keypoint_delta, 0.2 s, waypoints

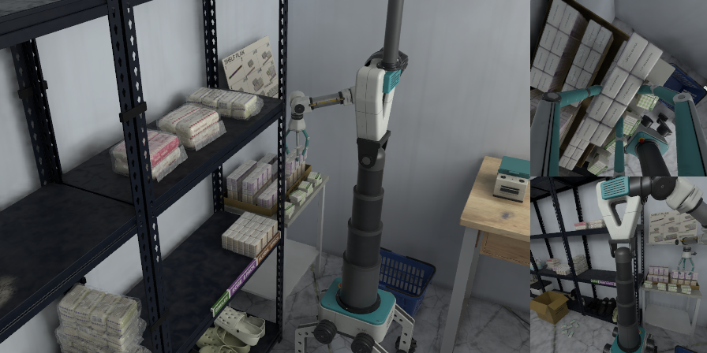R 151 1300 2534, 0 100 1, 89 0 -45, 67, tips 0 -40 201, 34 21 201, -33 21 201. Base. Camera 2117, 0 49 87, 100 0 0

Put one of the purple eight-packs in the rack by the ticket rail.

R558499470513501494486501507t500524495i487483496m513482496 B500500500
